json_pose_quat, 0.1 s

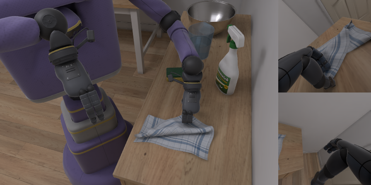R 504 0 1093, 0 0 -100, 100 0 0, 83, tips 17 -11 104, 26 92 107, 7 92 107. L 489 313 815, 3 -1 -100, -84 54 -3, 24, tips 17 -3 105, 26 -43 106, 7 -43 106. Camera 913 -23 1492, -67 25 -70, 44 89 -9
{"right": {"position": [0.504, 0.000, 1.093], "rotation": [0.000, 0.708, 0.707, 0.000], "gripper": 0.083, "thumb": [0.017, -0.011, 0.104], "index": [0.026, 0.092, 0.107], "middle": [0.007, 0.092, 0.107]}, "left": {"position": [0.489, 0.313, 0.815], "rotation": [0.011, -0.479, 0.878, -0.012], "gripper": 0.024, "thumb": [0.017, -0.003, 0.105], "index": [0.026, -0.043, 0.106], "middle": [0.007, -0.043, 0.106]}}

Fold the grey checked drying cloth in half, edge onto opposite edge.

{"left": {"position": [0.489, 0.313, 0.812], "rotation": [0.012, -0.479, 0.878, -0.012], "gripper": 0.016, "thumb": [0.017, -0.012, 0.105], "index": [0.026, -0.039, 0.105], "middle": [0.007, -0.041, 0.106]}}
